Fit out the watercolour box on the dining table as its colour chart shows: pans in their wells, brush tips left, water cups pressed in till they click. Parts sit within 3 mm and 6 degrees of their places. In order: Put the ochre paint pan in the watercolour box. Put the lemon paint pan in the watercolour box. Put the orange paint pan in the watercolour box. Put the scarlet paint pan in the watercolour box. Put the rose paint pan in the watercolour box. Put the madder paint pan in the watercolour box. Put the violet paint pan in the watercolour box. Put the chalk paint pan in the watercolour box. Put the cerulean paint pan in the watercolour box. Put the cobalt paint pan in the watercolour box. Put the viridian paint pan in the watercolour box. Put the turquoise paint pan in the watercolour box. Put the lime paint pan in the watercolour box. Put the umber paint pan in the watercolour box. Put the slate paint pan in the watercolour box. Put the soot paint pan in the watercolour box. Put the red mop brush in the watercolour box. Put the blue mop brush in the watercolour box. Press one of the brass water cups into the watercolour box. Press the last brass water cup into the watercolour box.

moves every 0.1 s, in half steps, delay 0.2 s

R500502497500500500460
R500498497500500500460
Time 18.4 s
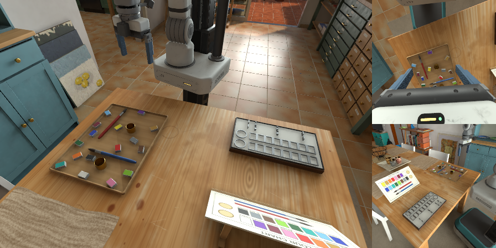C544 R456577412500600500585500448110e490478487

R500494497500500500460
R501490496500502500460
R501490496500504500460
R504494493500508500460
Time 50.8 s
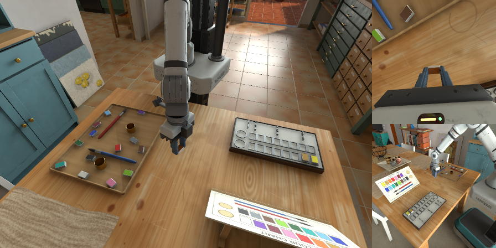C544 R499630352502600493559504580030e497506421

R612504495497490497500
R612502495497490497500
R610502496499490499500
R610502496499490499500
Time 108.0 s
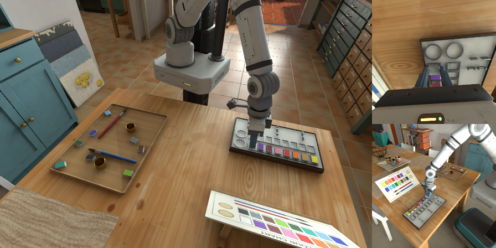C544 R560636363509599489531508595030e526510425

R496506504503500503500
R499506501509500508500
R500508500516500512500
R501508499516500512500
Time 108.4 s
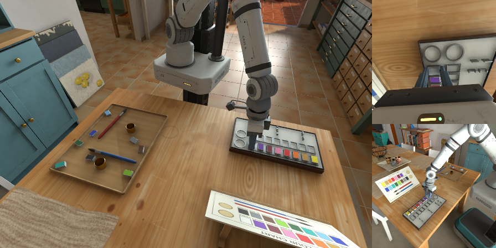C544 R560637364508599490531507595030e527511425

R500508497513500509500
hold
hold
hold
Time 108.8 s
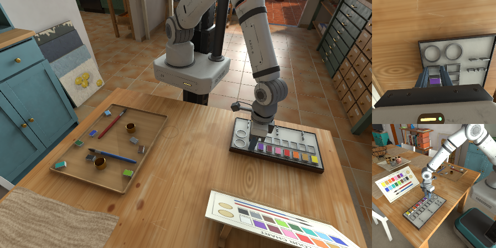C544 R560638364500600500530500595030e529515422

R501504499500500500506
hold
hold
hold
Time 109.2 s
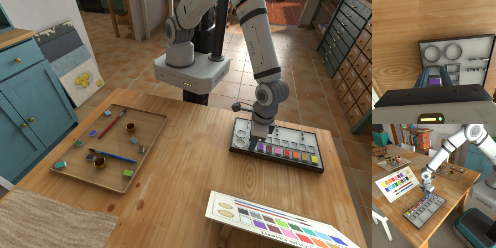C544 R560638364500600500530500595036e529515422

R499498499
R499490499
R496480499
R487470502500504500500
R466472508500506500500
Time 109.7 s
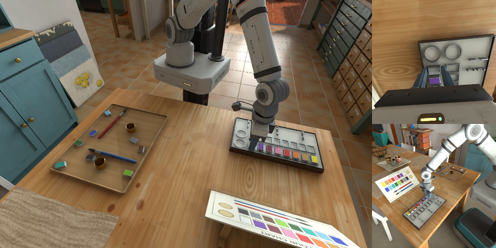C544 R560636364500600500530500595036e528514423

R439486518500510500500
R416500525501512501500
R405504528501512501500
R400502531500510500500
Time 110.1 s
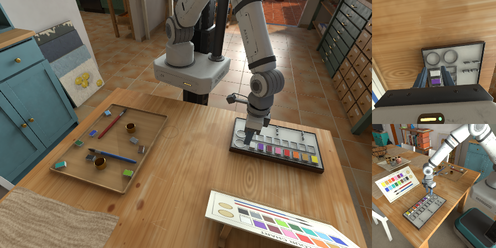C544 R550631367500600500536500593036e521507426

R397502532500510500500
R397504532500512500500
R397504532501512501500
R397502532501510501500
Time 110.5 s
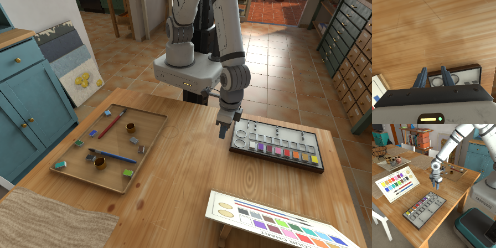C544 R529631374501600500543500590036e510500430

R397504532501510501500
R397504532500512503500
R396504530499512501500
R397502532500512500500
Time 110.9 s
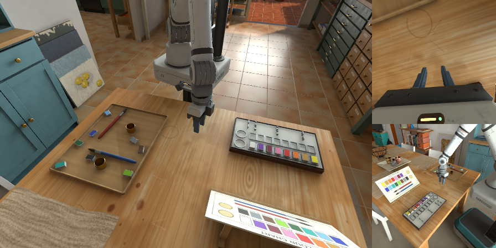C544 R506631381500600500551499586036e498496433

R397504532501512501500
R397504532501510501500
R396504530501510501500
R396502530500512503500
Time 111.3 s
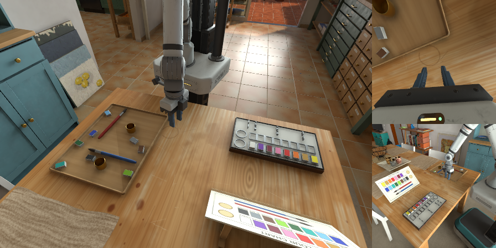C544 R484631388500600500558500581036e486494437

R397502532500512503500
R397504532500512500500
R396504530500512500500
R396504530501510501500
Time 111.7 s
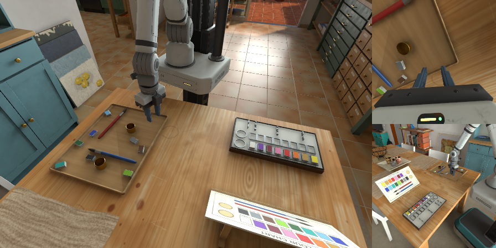C544 R462631395500600500565500576036e474493440

R397502532501510501500
R397502532501512501500
R396502530500512503500
R401506530500510503500
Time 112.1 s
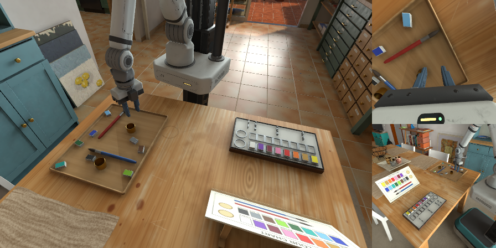C544 R439631403501600500571499570036e462494444

R407512527501510501500
R425520521501512501500
R451532513501510501500
R475532504500506500500
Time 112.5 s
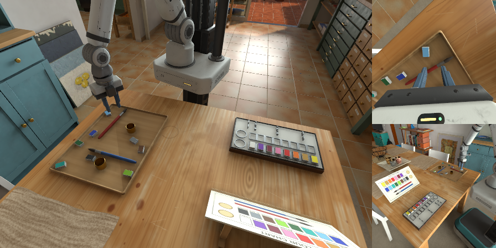C544 R418632409500600500577500564036e451497447

R490526502500504500500
R499514499
hold
R500504497
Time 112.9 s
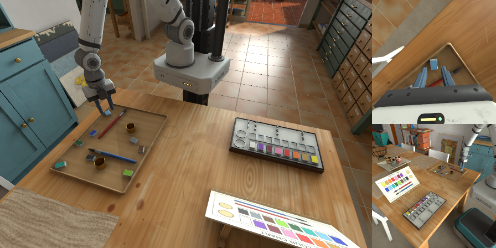C544 R413638411501600500580500560036e447501445

hold
hold
R501504499500500500491
R500508497
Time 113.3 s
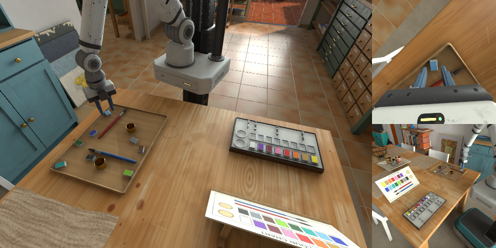C544 R413638411500600500580500561036e447501445

R500512497
R500516497
R501518499
R501516499
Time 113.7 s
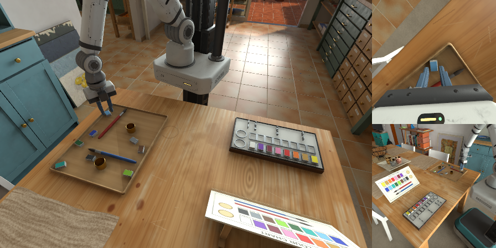C544 R413640411500600500580500561027e446502444

R501512499
R500510497
hold
hold
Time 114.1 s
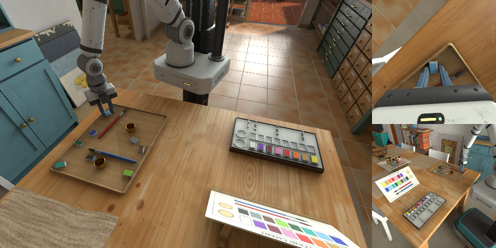C544 R414642411500600500580500561027e445503443

hold
R500502500501500501491
hold
R500502497500500500500
hold
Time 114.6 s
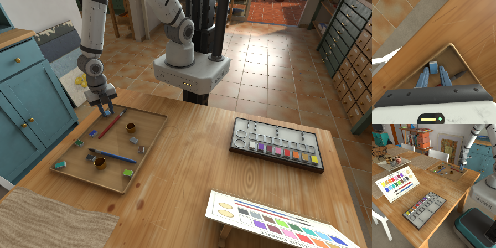C544 R413642411500600500580500561027e445503443

hold
R501494499
R501480499
R510464495500504500500
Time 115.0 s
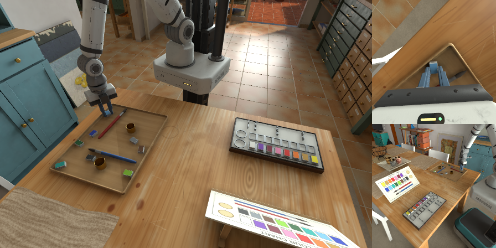C544 R413642411500600500580500561020e446503443

R522454493500506500500
R547456486500510500500
R572468479501512499500
R591486473501514499500
